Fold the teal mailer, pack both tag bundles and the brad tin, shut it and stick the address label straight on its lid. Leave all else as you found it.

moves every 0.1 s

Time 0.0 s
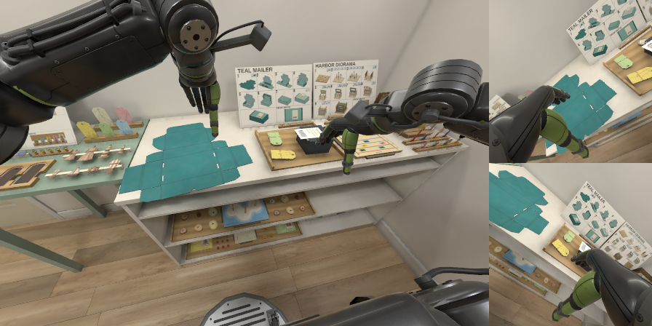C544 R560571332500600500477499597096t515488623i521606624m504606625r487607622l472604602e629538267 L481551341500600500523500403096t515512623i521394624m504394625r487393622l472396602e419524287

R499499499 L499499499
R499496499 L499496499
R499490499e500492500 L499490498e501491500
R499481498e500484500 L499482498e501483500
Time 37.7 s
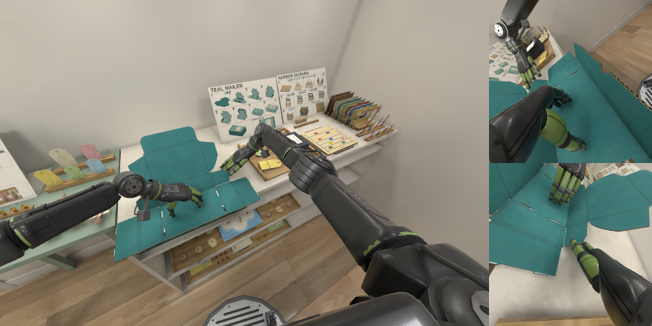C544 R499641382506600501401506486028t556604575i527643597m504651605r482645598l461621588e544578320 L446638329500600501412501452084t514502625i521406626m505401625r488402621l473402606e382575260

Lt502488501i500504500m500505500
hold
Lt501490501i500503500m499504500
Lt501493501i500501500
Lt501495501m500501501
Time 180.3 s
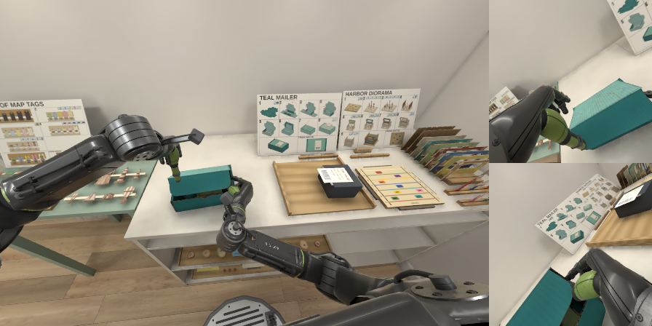C544 R491617349450523583586500552000t516539624i517551626m506545563r490543556l478542551e561628274 L450589338498600509522510403080t515506625i517401626m503420623r487430619l477447602e392565275

Li505491497m500468506r500458512l493443513
Li503496499m501483500r501481499
Lr500490498l500487495
Lt500501500l500493496
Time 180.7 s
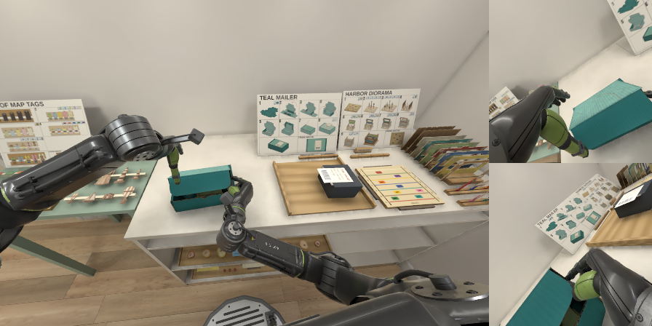C544 R491617349450523583586500552000t516539624i517551626m506545563r490543556l478542551e561628274 L450589338498600509523510403096t515512623i521394624m504394626r487395622l472399604e392565275

hold
L503501500500501500500t500491501i500504501m500505499r500505500l500501500
L512511503t500493502i500505501m500505500
L519522506500501500500t500491501i500510501m500511500r500511500l500507504
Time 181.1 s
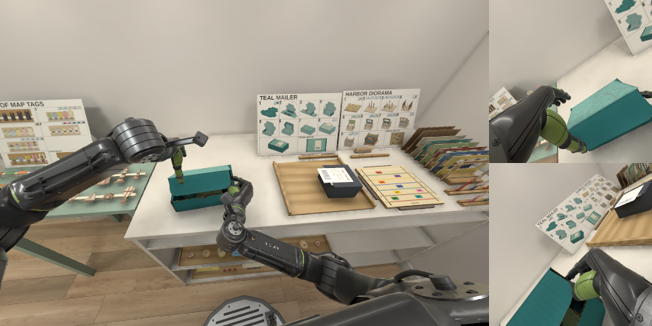C544 R491617349450523583586500552000t516539624i517551626m506545563r490543556l478542551e561628274 L452591339498600509522510403093t515506624i521398625m504398625r487398621l472399603e393566276

L521528507500501500500t500488500i500513500m500513500r500512500l501511506
L517528506i500511500m500512500r500512500l501514505
L509526503t500491500i500509500m500510500r500505500e505511501
Rt502527488i506469483 L503522500i500504500m500505500r500505500
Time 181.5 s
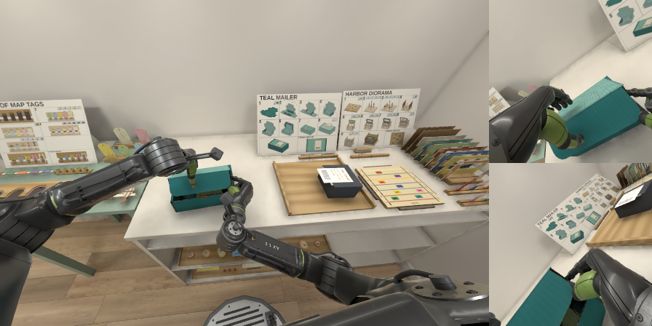C544 R491617349450523583586500552000t516539624i517551625m506545563r490543556l478542551e561628274 L459604341498600509521509403064t515492625i521414626m504414625r487411621l473414609e398572279

Rt500508497i501490496 L500512499t500499500i500499500m499500500r500504500
Rt500499500i500501500 Lt501491499i500503500m500501500r500504500
Rt500497500i500503500 Lt501493500i500503500r500505500l500502500
Rt500496500i500506500m500500501r500500501 Lt501493500l500503500
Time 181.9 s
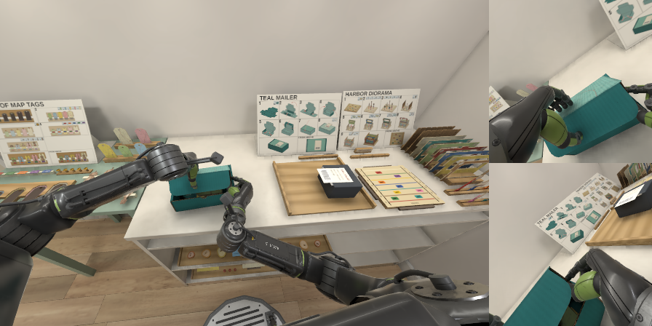C544 R491618349449524583585500552000t516536624i517554626m507545563r490543556l478542551e561628274 L459606341498600509521509403056t515487624i521417626m504415625r487417621l473416609e398574278

Rt499491500i499511499m500500502r500497503l500500503 Lt500502500m500501500r500499500l500499500
Rt499494500i498511499m500499507r500498506l500499504 Lt500505500m500501500
Rt500498500i499506500m500499504r500499504l501498506 Lt500505500r500498500
R502498497t500498500i499503500m500499506r500500503 Lt500502500i500499500
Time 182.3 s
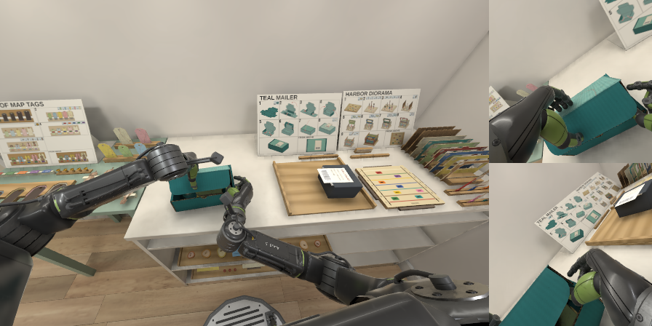C544 R491618349449525583585500552010t515530624i515565625m507544568r490540561l478540556e561628274 L459606341498600509521510403059t515491625i521417626m504416625r487416621l473414609e398574278

R509494488500499500500m500500505r500500502l500500502
R518491482500497500500i500501500m500500505r500500502l500500502
R524493491500491500500r500500502
R527496503500485500500r500500502e556485505
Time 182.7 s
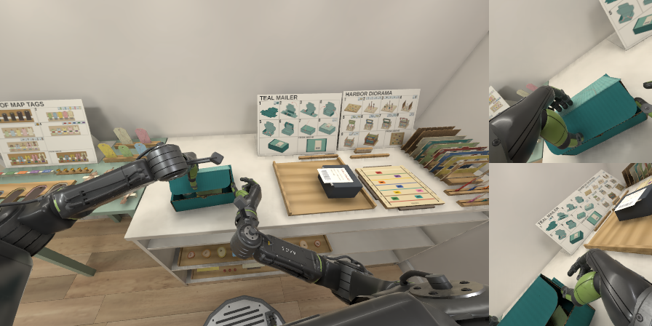C544 R498615345442525577580500560012t515528624i515566625m507544573r490540564l478540559e571628272 L459606341498600509521510403060t515491625i521416626m504416625r487416621l473414609e398574278

R526496510500482499500r500500502e560476510 Li500501500
R523494512499482498500l500499501e555471511 L501499500
R516491511497483495500r500500501e544469515
R510489511495484493500
